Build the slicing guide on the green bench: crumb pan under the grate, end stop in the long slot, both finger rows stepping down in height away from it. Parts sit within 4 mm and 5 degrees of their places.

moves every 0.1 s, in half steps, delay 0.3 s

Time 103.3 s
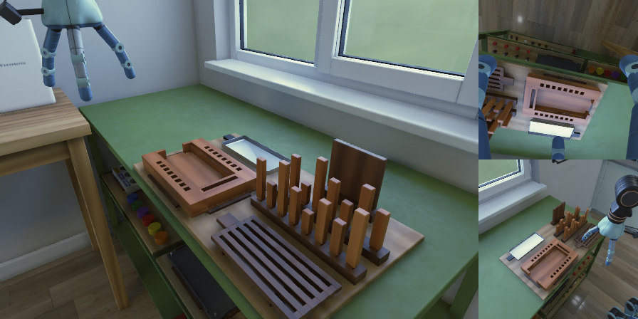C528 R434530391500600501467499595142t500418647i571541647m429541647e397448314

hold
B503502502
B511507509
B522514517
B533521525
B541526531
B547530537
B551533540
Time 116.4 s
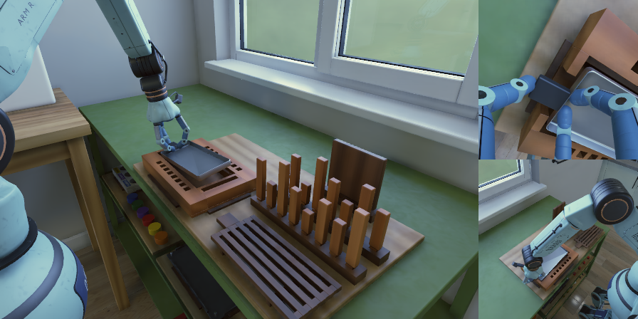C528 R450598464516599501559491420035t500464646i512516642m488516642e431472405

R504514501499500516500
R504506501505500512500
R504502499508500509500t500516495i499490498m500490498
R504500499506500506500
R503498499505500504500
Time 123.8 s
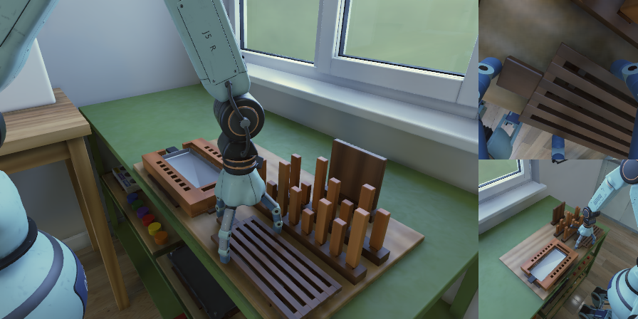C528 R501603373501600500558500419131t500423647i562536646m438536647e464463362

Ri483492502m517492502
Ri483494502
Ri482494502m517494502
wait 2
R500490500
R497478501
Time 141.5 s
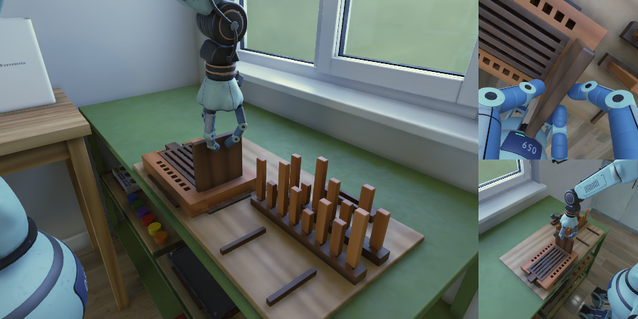C528 R489570411493599510558512420030t500474646i518512645m482512645e442451365

R501464498
R508456494498500499500i500499500m501499500
R524452482497500497500t500504499i494497498m506497498
R543456469497500497500t500501500i499499500m501500500
R562470456495500496500t500504499i494497498m506497498
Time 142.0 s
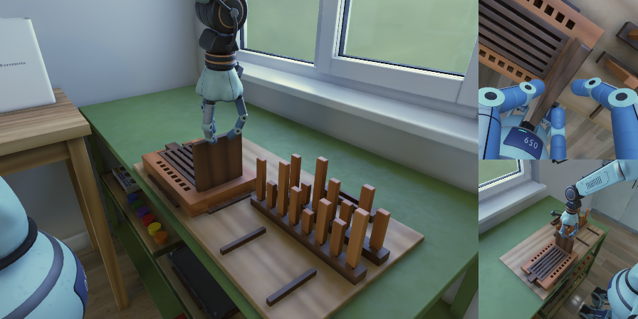C528 R489565411493599510558512420035t500474646i522513646m478512646e440450363

R577486448495500496500t500500501i500500501m500500501
R582502444495500496500t500504499i495497498m505497498
R580514443493502496500t500499501i503502501m496502501
R572528449494502494500
R561538458495500494500
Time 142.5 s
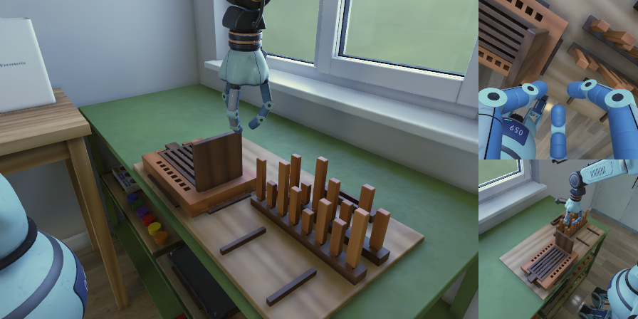C528 R503556401496600507559508419026t500477646i518510645m483510645e441449360

R545544468495500496500i502501501m498501501
R529546480497500497500
R513546491
R503540499499500497500
R499530502
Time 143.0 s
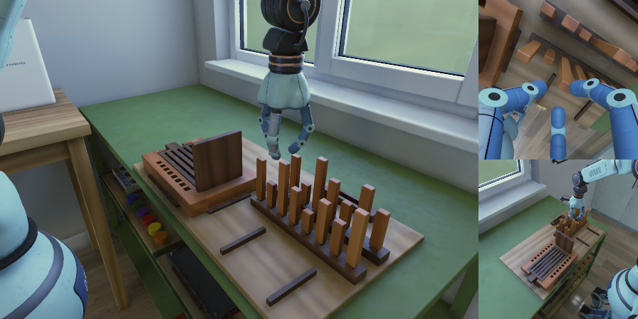C528 R522565388499600502558502419032t500476647i521512646m479512646e453455361

R499518502
R500508500
hold
hold
R498498499t500505500i496497500m504498500
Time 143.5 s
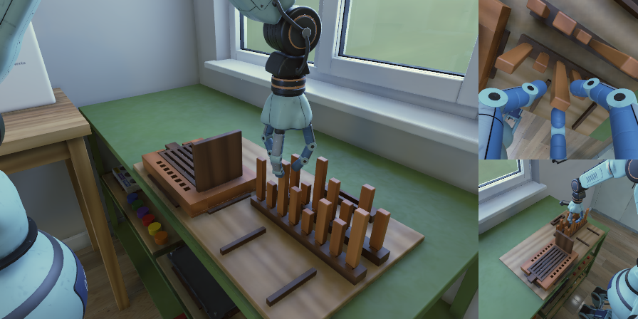C528 R523573388500600501558501419032t500476647i521512647m479512647e458459362

R498496499
R500498500t500505500i496497500m504498500
Rt500505500i495498500m505497500
R500502500t500505500i495498500
Rt500501499i498499499m502499499
Rt500504498i494496497m506497497
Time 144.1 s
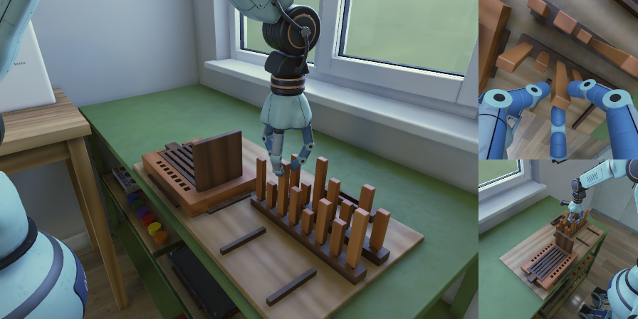C528 R523573387500600501558501419025t500480647i518510647m482510647e458458362

Rt500504498m506497497
R500498500
R500490500i495498498
R500482500
R497470497
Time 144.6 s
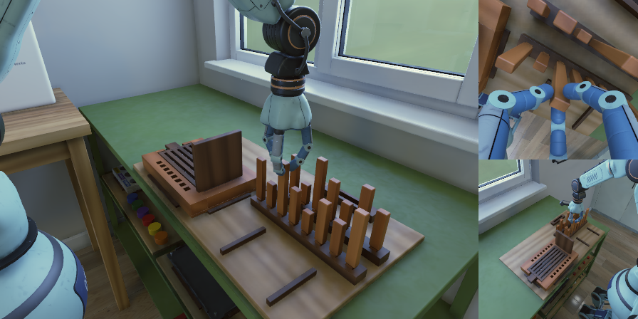C528 R523573387500600501558501419014t500486646i513507646m487508646e458459362

R491460495498500499500i495499498
R473456492494500500500
R453456490491500501500
R432460496489500503500
R414468507487502502500
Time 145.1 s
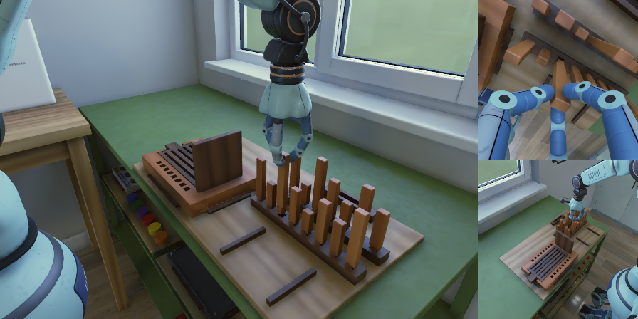C528 R522568387500600501558500419013t500486645i513507646m487507646e454456361

R408480520487500502500
R406490527486500504500i495499498
R406494534486500504500
R407492538486500504500
R408490541488500505500
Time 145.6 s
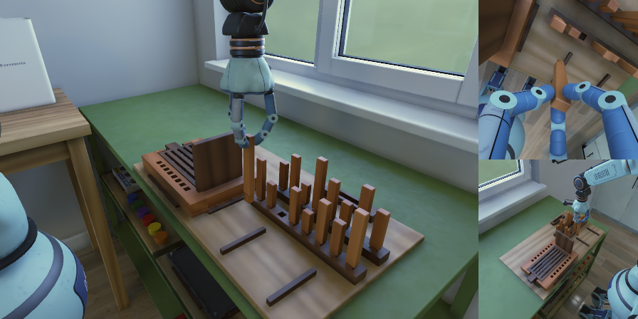C528 R502558387500600490558492419013t500487645i513507646m487507646e439448358

R411492544488500505500m506498498
R421496553489500503500
R435502562489502503500
R462514570488502505500
R486526573490500505500
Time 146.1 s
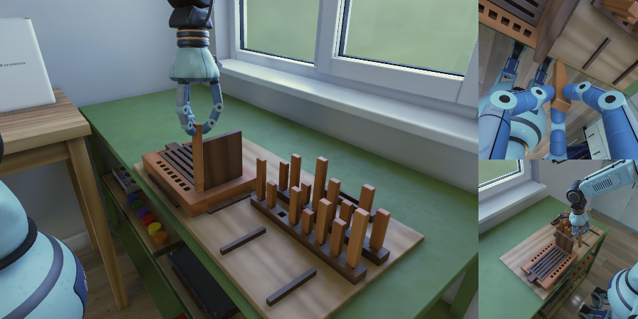C528 R477555397497597478558483421013t500487645i513507646m487507646e430445359

R505532564492500504500
R512530550493500502500i494499498
R511526533496500501500
R509518519498500499500
R503510509
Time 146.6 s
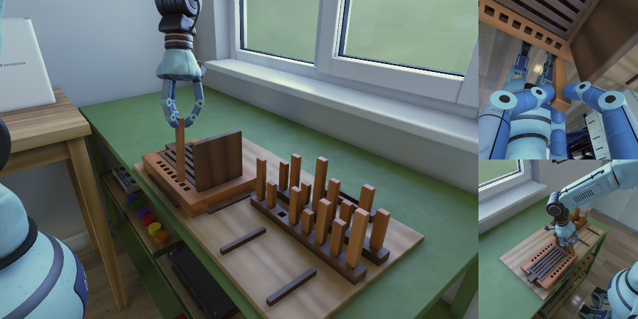C528 R468560414495594467559477422013t500487645i513507646m487507646e435451373

R501504503m506499497
Rt500501500
hold
R501500498
R500506494497500501500
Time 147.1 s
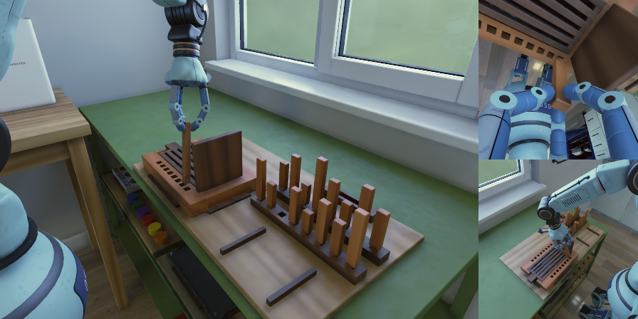C528 R470564420495593465559475423013t500487645i513507646m487507646e438455380

R501512490494500500500
R502514494
R501512503
R501508509
R501502509504500499500
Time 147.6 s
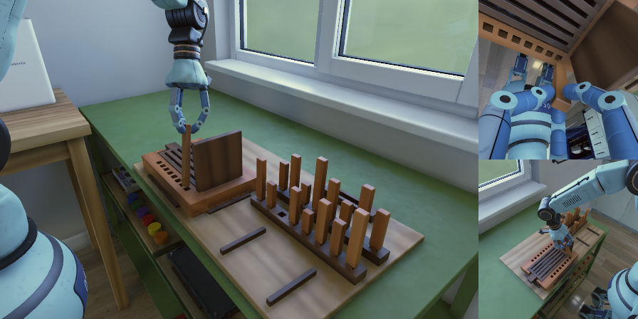C528 R470565418494593463559473424013t500486646i513507646m487508646e439456380

R499498491518500497500
R493496469529500494500
R489500453535500494500
R490506451535500496500
R492516458528500496500
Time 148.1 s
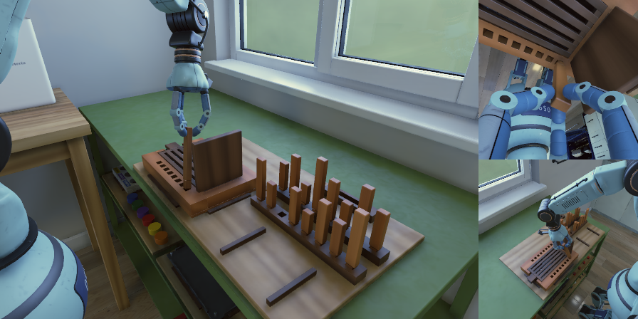C528 R470567419495594468558476422013t500486646i513507646m487508646e438455379

R494522467520500498500m506499498
R497514482509500499500
hold
Rt500502499i495498498m504497498
R499502502
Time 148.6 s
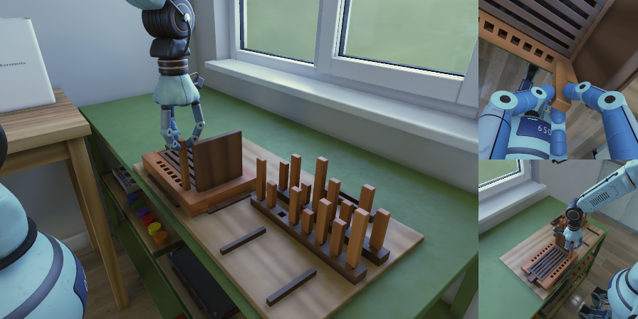C528 R468570408499600495558496418013t500487646i513507646m487508646e431446362

Ri497498498m503498498
Rt500501500i499500500m502500500
R500500500t500498500i501501500m500502500
Rt500496500i503502500m498503500
Rt500494500i504503500m496503500
Rt500492501i507505500m492505500
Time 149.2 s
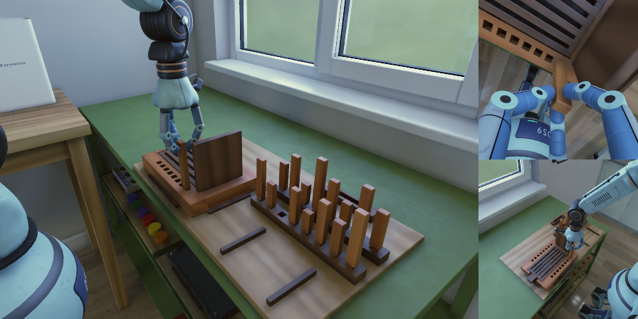C528 R468570407500600496558496418012t500487645i513507646m486507645e431446362

Rt500493501i505504501m495503501
hold
hold
R500490500t500499500
R503478499
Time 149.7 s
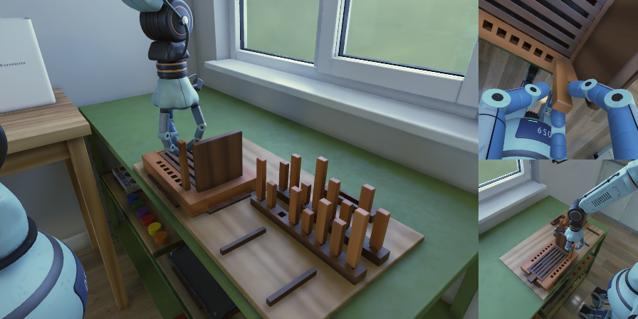C528 R468570407500600496558496418028t500479646i519511646m480511646e431446362

R507468498
R518462495
R545466489
R572474483502500501500
R590480480
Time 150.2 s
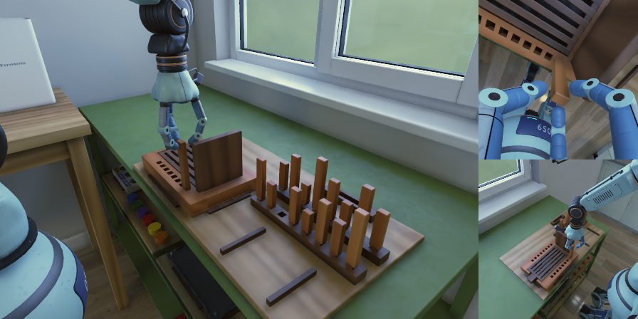C528 R469566407500600496558497418031t500476646i520512647m480512647e429445359

R599480476
R602482475501500498500
R602486475503500499500
R595498477
R592510478501500498500
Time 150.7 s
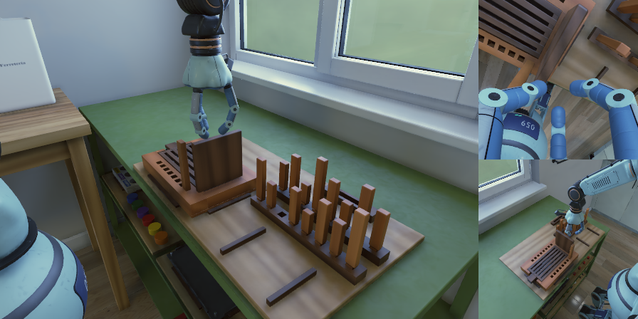C528 R489559403499600497558498418031t500476646i520512647m480512647e434446359

R594518479501500498500
R601524477503500499500
R601526477
R597526478
R583526482501500496500
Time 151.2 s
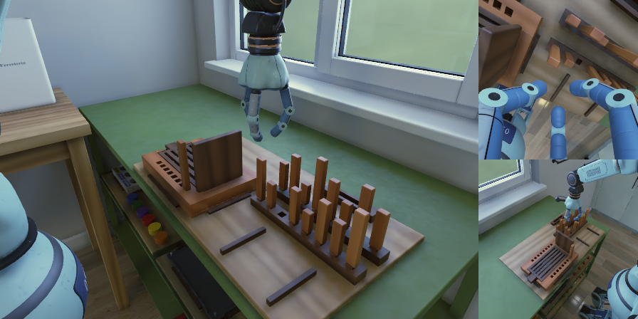C528 R515559396499600499558500418031t500476646i520512647m480512647e449453362

R565526485
R540532491
R520540498501500498500
R506534500
R500522500
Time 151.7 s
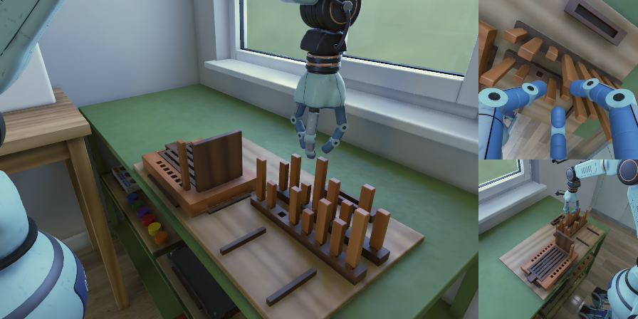C528 R540566391500600500558500418031t500476646i520512647m480512647e466465364

R498512499
hold
R500500500
hold
Rt500505500i495497500m504497500
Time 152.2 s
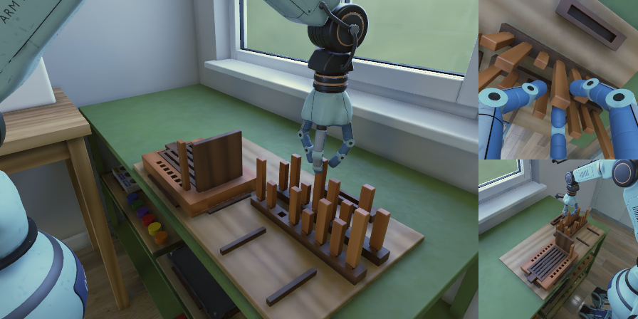C528 R542573390500600501558500418031t500476646i520512647m480512647e470469364

R501498503502500501500
R501496503m504497500
Rt500505500i495497500m505498500
R500500500500498500500m504498500
R500502500t500503499i496497498m504498498
Rt500503498i494496497m506497497
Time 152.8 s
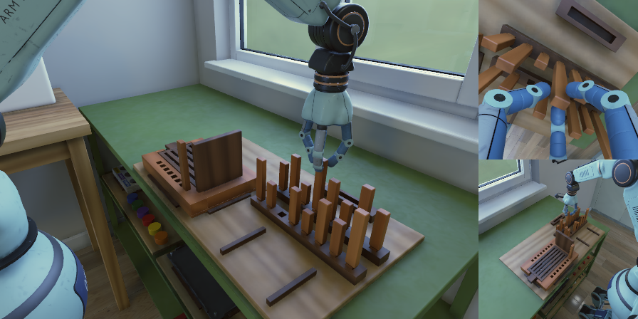C528 R542573391500600501558501418021t500481646i516509647m483509647e470469364

Rt500504498i493496497m506497497
hold
R500498500i494498498
R500490500
R502482501m506497498
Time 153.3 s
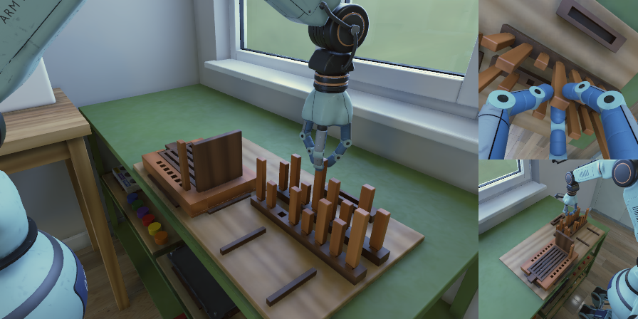C528 R542573391500600501558501419014t500485646i513507646m487507646e470469364

R505472504
R510464509497500501500
R521460525493500502500
R531462543491502501500
R522468557489502501500
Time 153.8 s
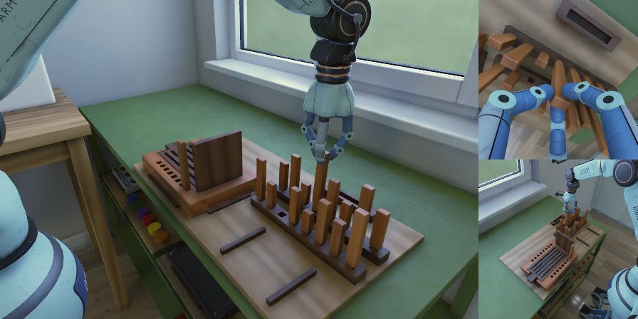C528 R543568391500600501558501419013t500486646i513507647m487507646e469468364

R506472569489500501500
R480480580489500501500
R459488586487500500500
R448492587487500502500
R446492586487500502500
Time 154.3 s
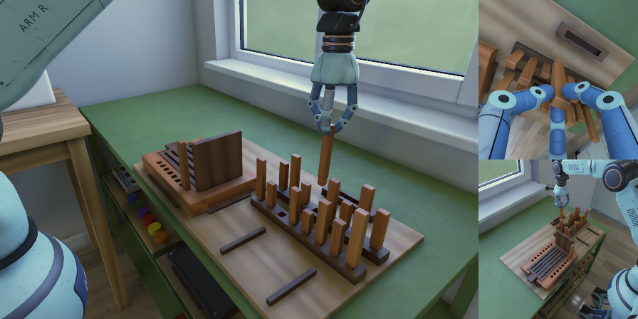C528 R547559405499600492558495419013t500486645i513507647m487507646e472475371

R442494580487500502500
R431500575489500503500
R420506561489500503500
R412512548487500502500
R411516537487500502500
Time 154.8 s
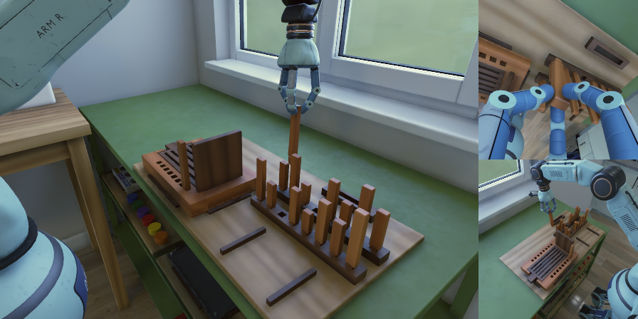C528 R534557426497598481558486420013t500486645i513507647m487507646e468479385

R417518531489500503500t500502500i493499497m506499497
R430516524491500503500
R442516518493500502500
R459514512495502503500t500502499m507498497
R475512507
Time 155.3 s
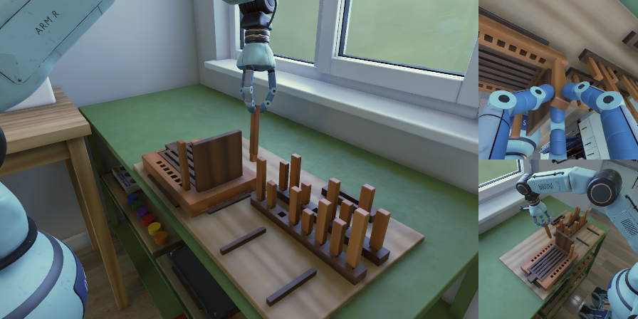C528 R508561439496595469559477422013t500486646i513507647m487507646e459478394

R489508503497500501500i494498497
R497502501
hold
hold
R504506495502500501500
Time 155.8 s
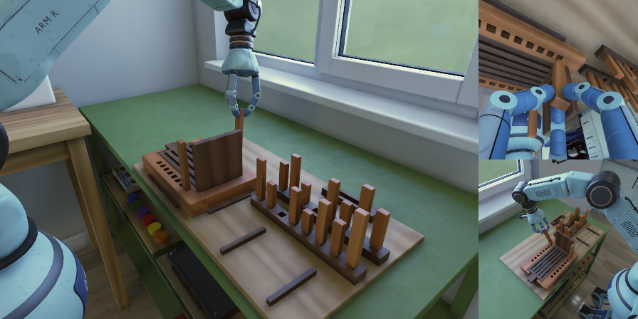C528 R500564441494593465559475423013t500486646i512507647m486507646e455478397

R506510494m507499497
R505512497
R501510503
R501506509503500499500
R501502511507500498500
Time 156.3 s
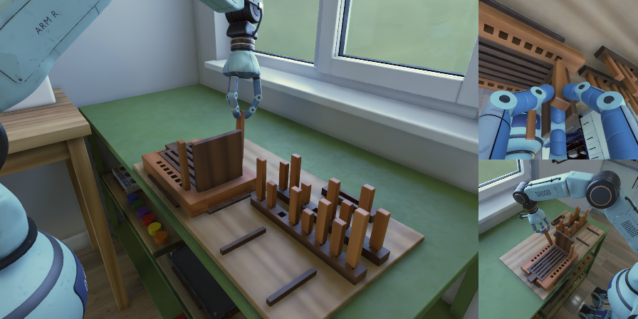C528 R501565441494594465559475423013t500486646i513507646m487507646e456478397

R499500491518500497500
R495498469529500494500
R489498453535500494500i493498497
R489504448535500494500m506498498
R491516455526500496500
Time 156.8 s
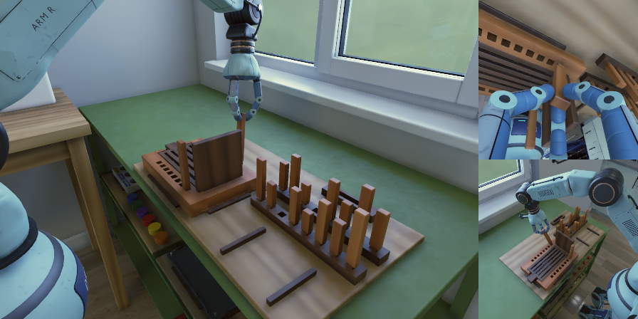C528 R501566441495596472558480421013t500486646i513507647m487507646e455475395

R494524467518500497500
R499516483
R500504494504500501500
hold
R500502500500500500500i493499497
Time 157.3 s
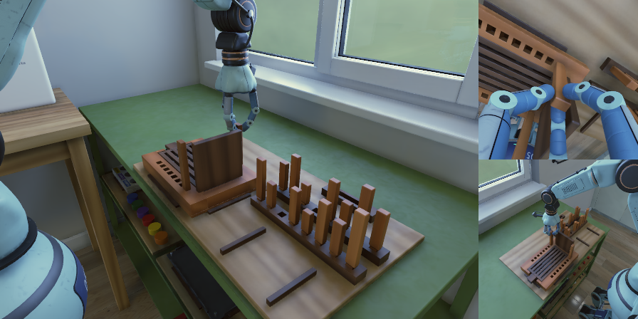C528 R499569430500600498558498418013t500486646i513507646m487507646e449460378

Rt500501500i495499498m505499498
R499500502t500501500i498500499m502500499
Rt500499500i501501500m499501500
Rt500496500i503502500m497502500
Rt500494500i504503500m496503500
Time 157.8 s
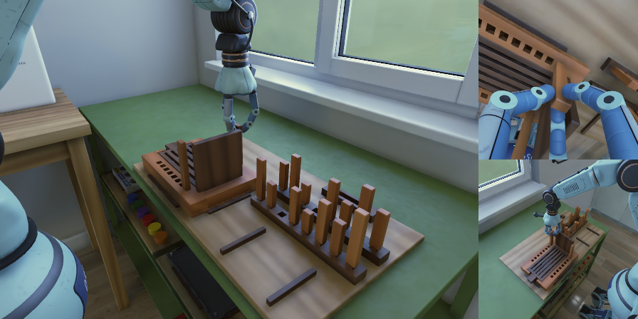C528 R499570430500600500558500418013t500487646i513507646m487507646e449459378

Rt500492500i508505500m493504500
Rt500493500i506504500m495503500
Rt500495501
hold
R500496500
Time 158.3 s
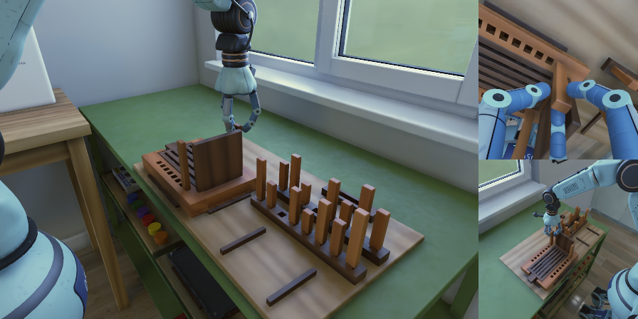C528 R499570430500600500558500418026t500480646i518510646m481510646e449460378

R500486500
R503476497
R505470491
R513468477
R528474456
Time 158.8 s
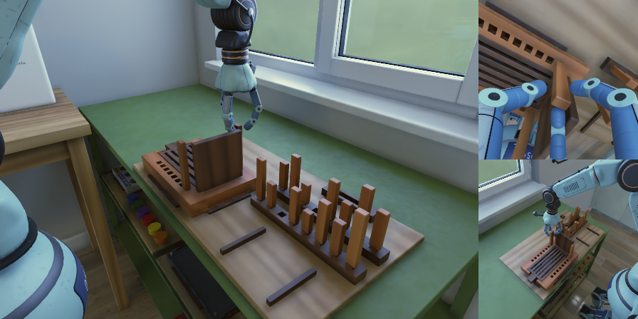C528 R499568430500600500558500418032t500476647i521512646m479512646e448459377

R541482435
R549486421
R553486416
R554488414500500500500
R552490413
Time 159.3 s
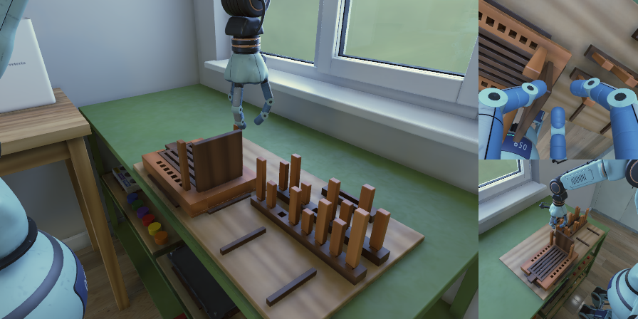C528 R507561418500600500558500418032t500476647i521512646m479512646e448456371

R551490415
R553494416
R549504421
R549514423
R550520419500500500500
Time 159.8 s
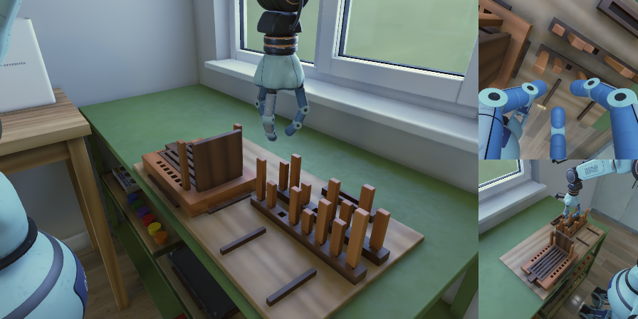C528 R521558395500600501558501418032t500476647i521512646m479512646e451455363

R551522417
R551526415
R553526418
R549524421
R545524428
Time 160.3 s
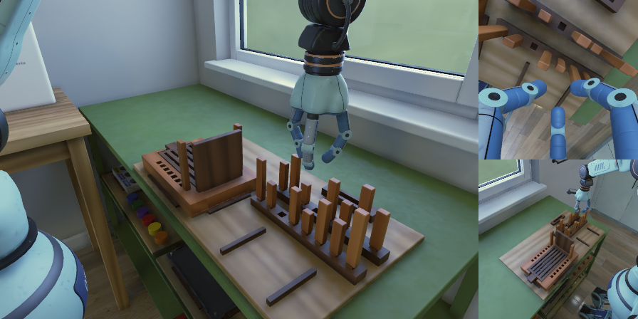C528 R534562375499600501558501418032t500476647i521512646m479512646e460458356

R538524438501500498500
R528526456
R515532478
R504536493
R498530499
